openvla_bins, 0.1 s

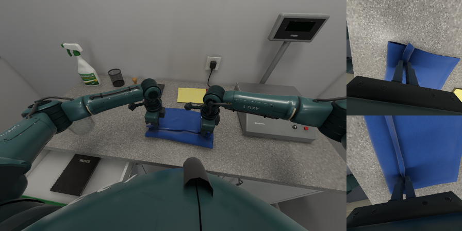R 137 76 572, 0 66 75, 16 -74 66, 8. L -80 47 597, 0 67 74, 15 -74 66, 9. Base. Head 8 48. Camera 669, 0 -67 -74

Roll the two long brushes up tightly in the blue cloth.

128 128 128 128 128 128 59 128 128 128 128 128 128 59 128 128 128 128 128
